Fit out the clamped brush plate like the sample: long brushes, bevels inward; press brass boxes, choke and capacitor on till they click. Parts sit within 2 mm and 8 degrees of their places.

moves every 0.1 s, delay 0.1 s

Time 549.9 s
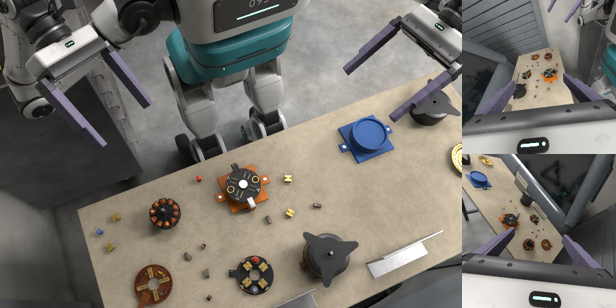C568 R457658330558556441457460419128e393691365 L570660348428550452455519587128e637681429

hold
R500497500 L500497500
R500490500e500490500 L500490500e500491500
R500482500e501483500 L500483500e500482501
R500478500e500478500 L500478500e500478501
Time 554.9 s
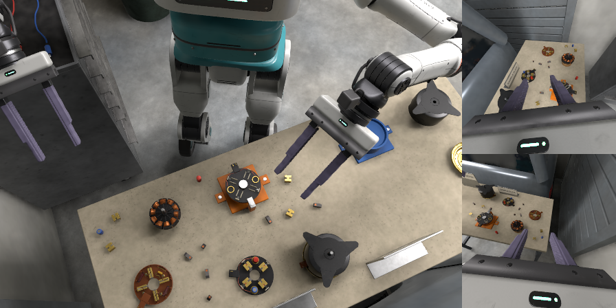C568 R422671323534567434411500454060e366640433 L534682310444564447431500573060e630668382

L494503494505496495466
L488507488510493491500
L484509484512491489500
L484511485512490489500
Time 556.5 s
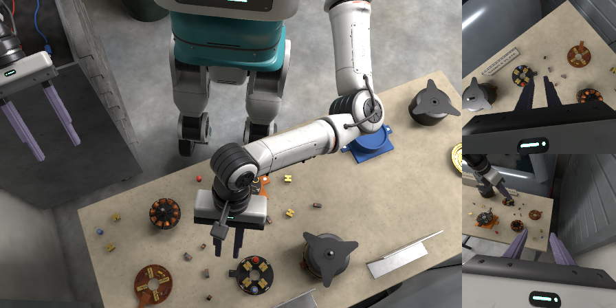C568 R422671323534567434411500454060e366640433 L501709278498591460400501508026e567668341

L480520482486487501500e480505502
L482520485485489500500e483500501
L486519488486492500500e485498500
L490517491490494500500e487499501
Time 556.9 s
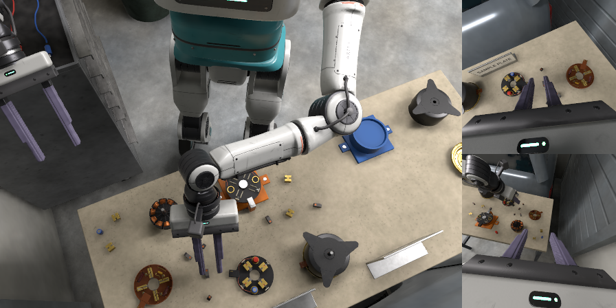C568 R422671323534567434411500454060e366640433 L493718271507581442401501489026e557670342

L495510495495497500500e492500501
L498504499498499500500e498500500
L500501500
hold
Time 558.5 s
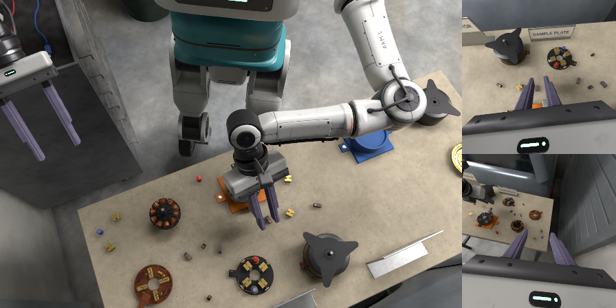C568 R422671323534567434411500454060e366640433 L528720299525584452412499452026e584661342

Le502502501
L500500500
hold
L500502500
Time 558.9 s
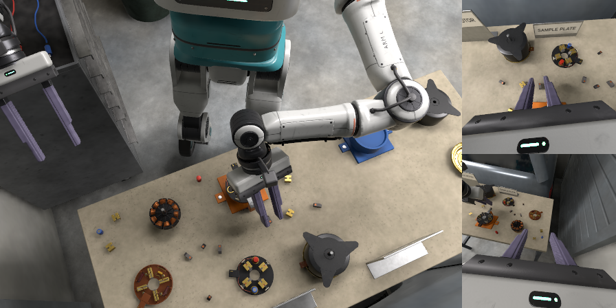C568 R422671323534567434411500454060e366640433 L529721300526585454413499451026e586662343

L500508499500501500500
L501515499500502499500
L501516500
L500514501
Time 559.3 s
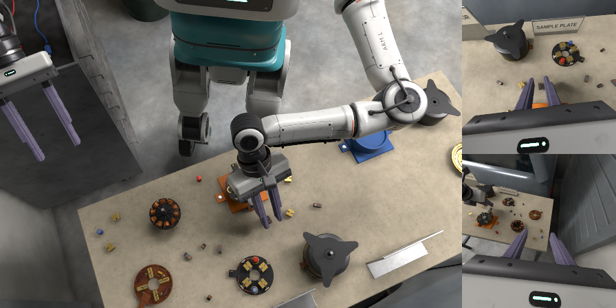C568 R422671323534567434411500454060e366640433 L530726300526585453412500452026e586664344

L500509500
L500506500
hold
hold
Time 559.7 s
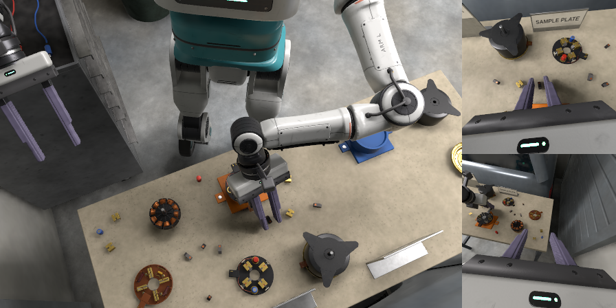C568 R422671323534567434411500454060e366640433 L529729300526585453412500452026e586666344

hold
L500500500500500500474
hold
hold
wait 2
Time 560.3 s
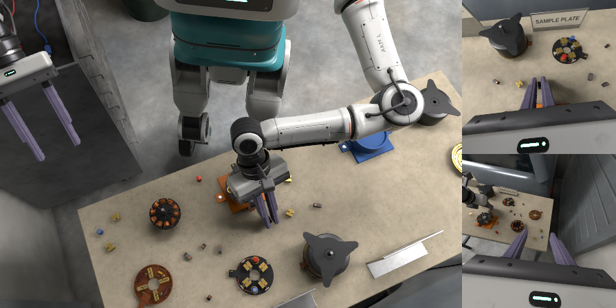C568 R422671323534567434411500454060e366640433 L529729300526585453412500452007e586666344

hold
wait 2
L500493500500501500500
L498485501500503500500
L494481504500508500500
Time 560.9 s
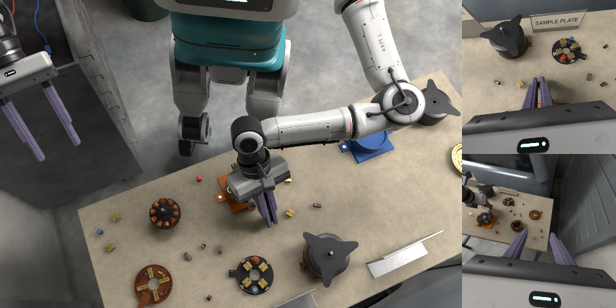C568 R422671323534567434411500454060e366640433 L529727300525585453411500453007e586665344

L490480507500513500500
L487482509500516500500
L486486510501517500500
L487489510501517500500
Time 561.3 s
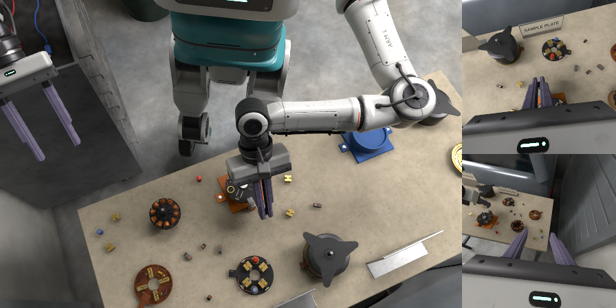C568 R422671323534567434411500454060e366640433 L525719303515585449404500473007e589661344

L487491510500517500500
L486492509500517500500
L486493509500517500500
L486495510500518501500e508492503
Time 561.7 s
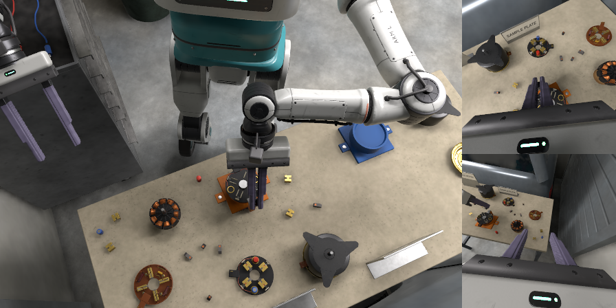C568 R422671323534567434411500454060e366640433 L519715307501585447400501499007e592659345

L486496511500517501500
L487498510500517500500
L487501510501517500500
L489506509501515500500
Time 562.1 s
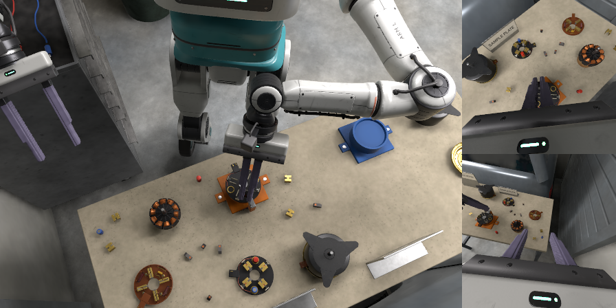C568 R422671323534567434411500454060e366640433 L513714312487585448403501525007e596656346

L491510507500511500500
L495508503500506501500
hold
L500500500500500500500
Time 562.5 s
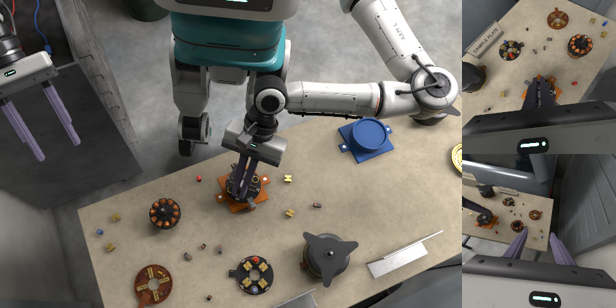C568 R422671323534567434411500454060e366640433 L509717314479585451408500539007e598658347

hold
hold
L501504500
L501508500
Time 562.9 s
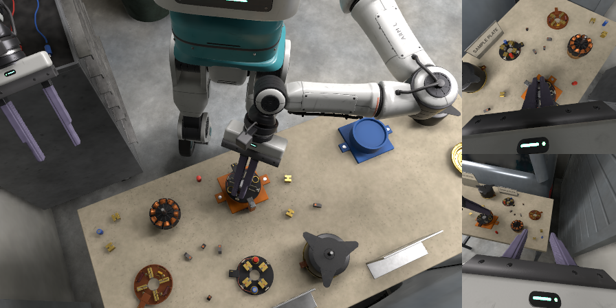C568 R422671323534567434411500454060e366640433 L509717314480585451408500538007e598658347

L501508500
L500506500
L500505500
L500504500
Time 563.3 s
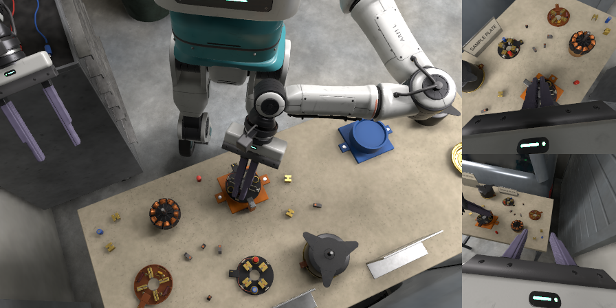C568 R422671323534567434411500454060e366640433 L509720314480585451408500538007e598659348

L500503500
L500501500
hold
hold
L500501500500500500510
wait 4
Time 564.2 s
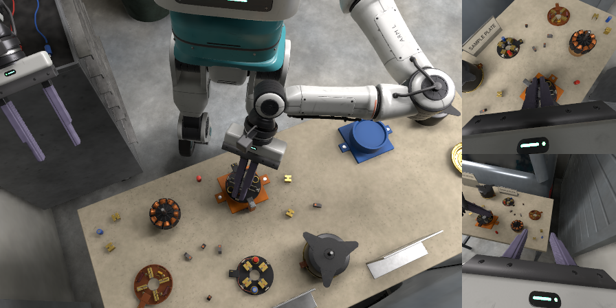C568 R422671323534567434411500454060e366640433 L509721314480585451408500538007e598660348

hold
hold
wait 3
L500492500500500500509
L501485500500501500500
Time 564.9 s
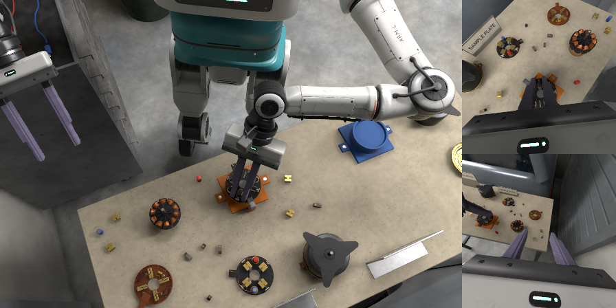C568 R422671323534567434411500454060e366640433 L509721314480585451408500538017e598660348

L509483499500507500500
L517485498499513500500
L520489498498516501500
L521494498498518501500
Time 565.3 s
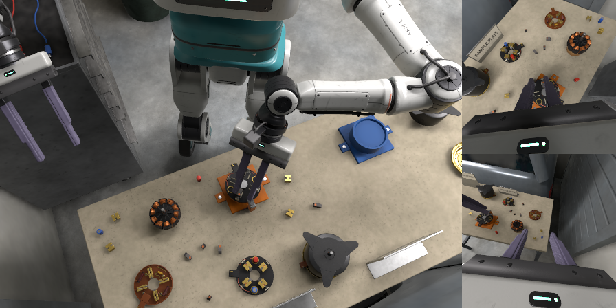C568 R422671323534567434411500454060e366640433 L513715314475585453412500548026e605656351

L521497498499518501500
L522498498499518501500e531491529
L522500498498518501500e525491527
L522501499499518502500
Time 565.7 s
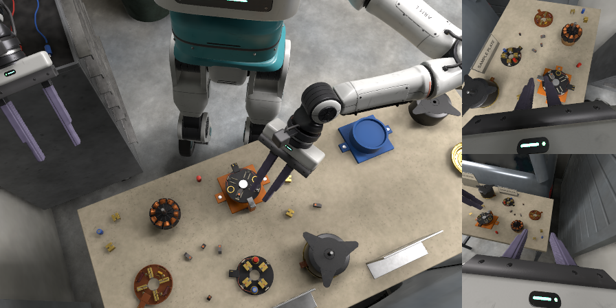C568 R422671323534567434411500454060e366640433 L523713313461583460428500570026e620653364

L522501499499518502500
L522501498499518501500
L522503498499518501500
L522503498499518501500
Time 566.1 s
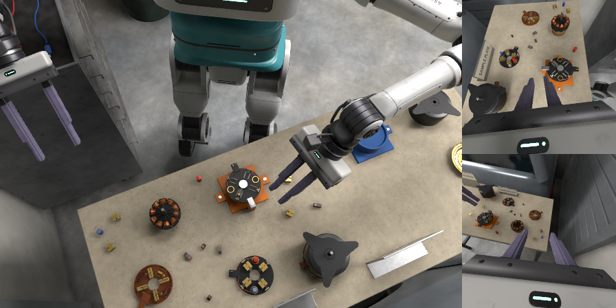C568 R422671323534567434411500454060e366641433 L533713313450581471449500586026e629651374

L522504499499518501500
L522504500499518502500
L522505499499518502500
L522506499500518502500
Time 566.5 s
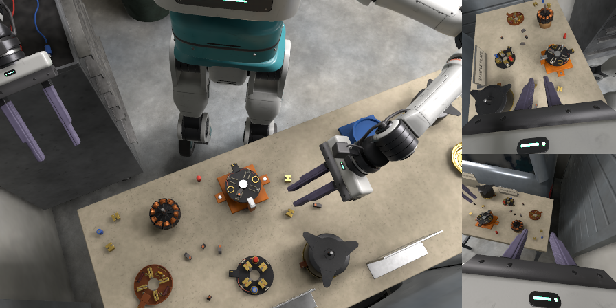C568 R422671323534567434411500454060e366641433 L543715312441579484474500597026e631652379

L522507499500519502500
L522509499499518501500
L518511499499515501500
L514512499500511501500
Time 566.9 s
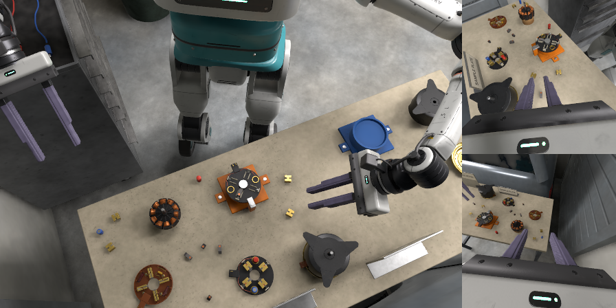C568 R422671323534567434411500454060e366641433 L553718311437577501501500600026e630654377

L508508500500506501500
L502503500500502500500
hold
L500500500
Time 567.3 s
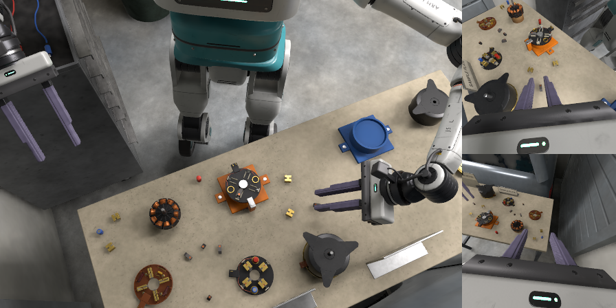C568 R422671323534567434411500454060e366641433 L556721311436576508512500599026e628656374

L500502500
L500509500
L500515501
L500516501
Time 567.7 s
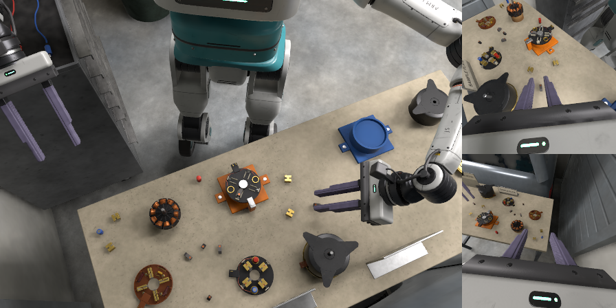C568 R422671323534567434411500454060e366641433 L556723311436577508512500599026e628656374

L500514500e498499497
L500510499e498499497
L500505499
L500503501
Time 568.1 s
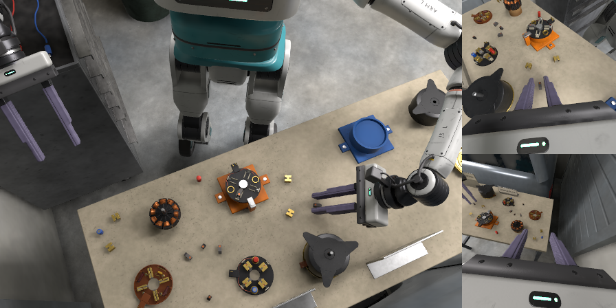C568 R422671323534567434411500454060e366640433 L556729311436576508512500599026e627657373

hold
L501500500
hold
hold
hold
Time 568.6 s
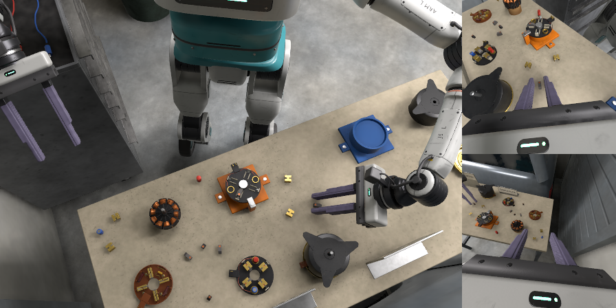C568 R422671323534567434411500454060e366640433 L556729311436577508512500599026e627657373

L500500500500500500474
hold
hold
hold
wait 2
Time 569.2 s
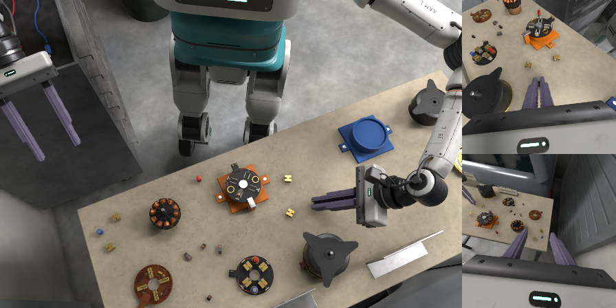C568 R422671323534567434411500454060e366640433 L556729311436577508512500599007e627657373

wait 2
L499493500
L496486501
L486479504500502499500
L474476507500504500500
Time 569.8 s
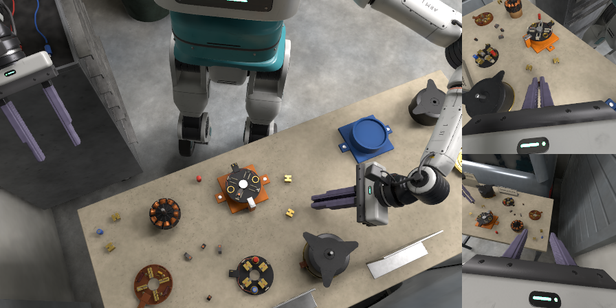C568 R422671323534567434411500454060e366640433 L555725312436577508512500599007e628657373

L463477510500506500500
L457481512500507500500
L454484513500507500500
L453487513500507501500
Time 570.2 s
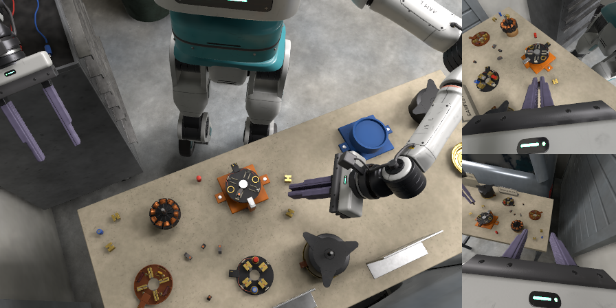C568 R422671323534567434411500454060e366640433 L538716316438577513521500598007e625655369

L452491513500508501500
L452495513500508500500e477497476
L453499512500507500500e474498476
L457504512500506501500
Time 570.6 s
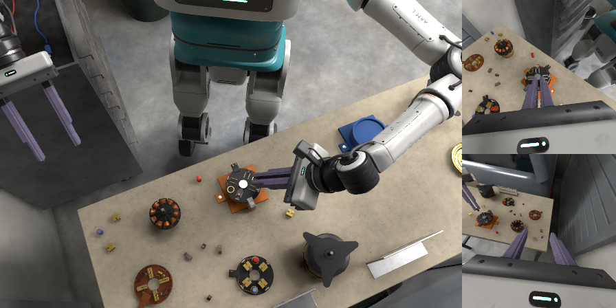C568 R422671323534567434411500454060e366640433 L517713322440577521533500594007e615655359

L470510509500504501500
L483514505500502500500
L493509502
hold
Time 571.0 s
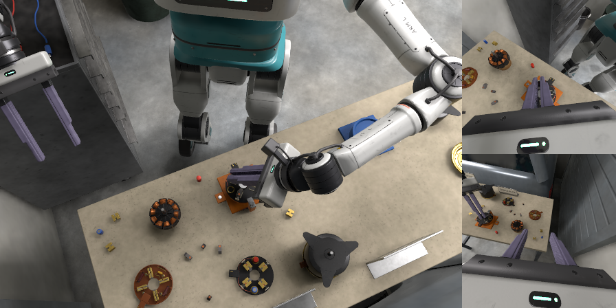C568 R422671323534567434411500454060e366640433 L505717325441577524538500592007e607657352

hold
hold
hold
L500504499
L500507499
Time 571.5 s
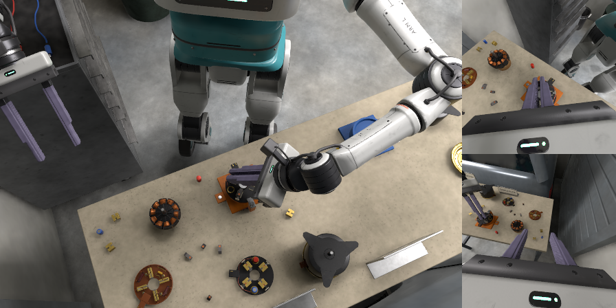C568 R422671323534567434411500454060e366640433 L505717325441577524538500593007e606657352

L500507500
L500506500500501500500
L500506500
L500505500
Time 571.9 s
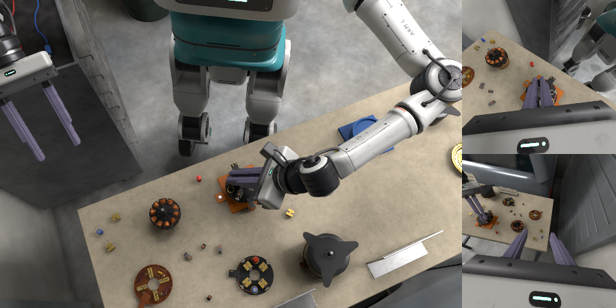C568 R422671323534567434411500454060e366640433 L505720325441577525539500592007e606659352

hold
hold
L500501500500500500510
hold
hold
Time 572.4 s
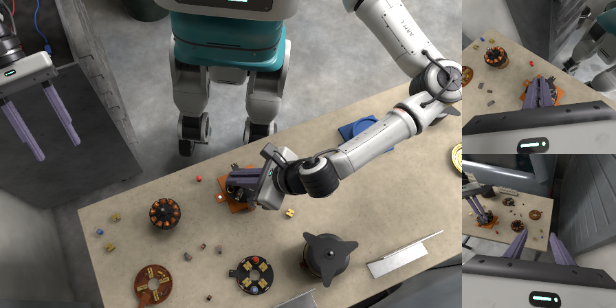C568 R422671323534567434411500454060e366640433 L505721325441577525539500592007e606659352

hold
hold
hold
L500493500
L500485500
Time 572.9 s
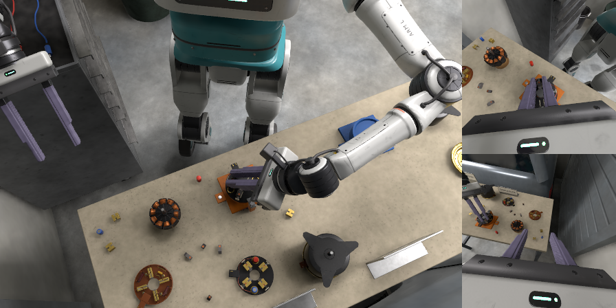C568 R422671323534567434411500454060e366640433 L505721325441577525539500592017e606659352

L500474500
L500466500
L500460500
L500460500
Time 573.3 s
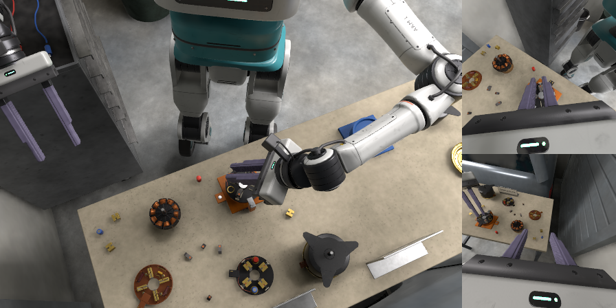C568 R422671323534567434411500454060e366640433 L505708325441577525539500592017e607655352

L500475500
hold
hold
hold
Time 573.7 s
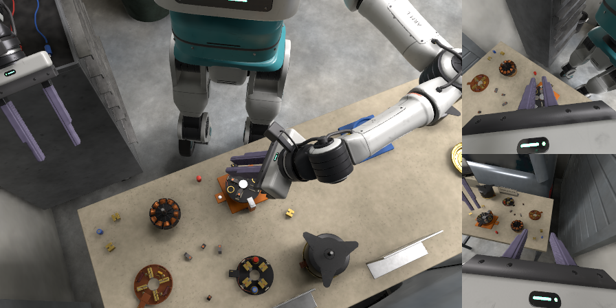C568 R422671323534567434411500454060e366640433 L505699325441577525539500592017e607651352

hold
B500500501
L500500500 B502500508
B507500520
R501500499 B512500534
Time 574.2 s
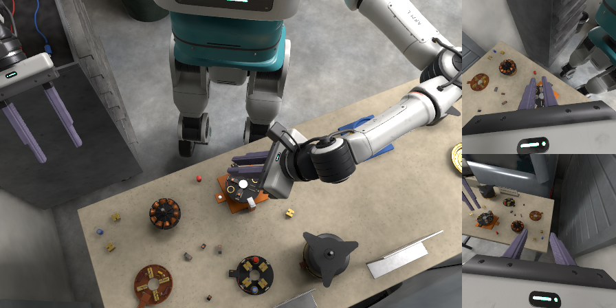C568 R424671321536567435412500452060e366640432 L507699325441577524537500593017e607651352

B516501547
R501501499 L501500499 B519501558
L502500500 B522501565
R501500499 B523501570
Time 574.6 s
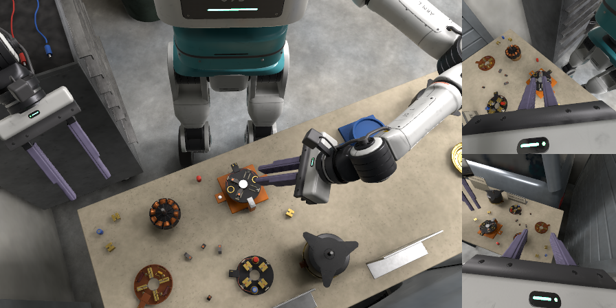C568 R442671302545567441421500439060e368640406 L524699319438577514522500597017e618651360

B523502571
B523502569
B522502564
L499500500500499500500 B519501557
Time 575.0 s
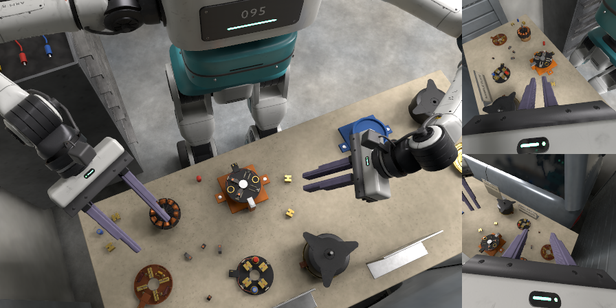C568 R473671281557567452435500424060e377639367 L549699315436577500501500600017e631651376

B515500547
R499499501 L499500501500500500500 B511500534
B506500520
hold
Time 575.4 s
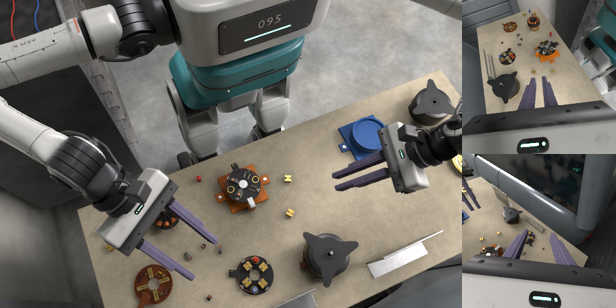C568 R493671272562567460446500416060e388639341 L563700316436577492487500599017e638651389

R498500501 L499499500
hold
hold
hold
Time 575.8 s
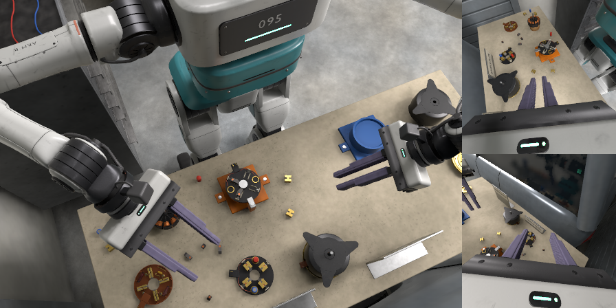C568 R493671272563567460446500416060e389640340 L563699316436577491487500599017e638651390

hold
hold
R497512502501501501466
R494525504501501502500
R491535505501501503500
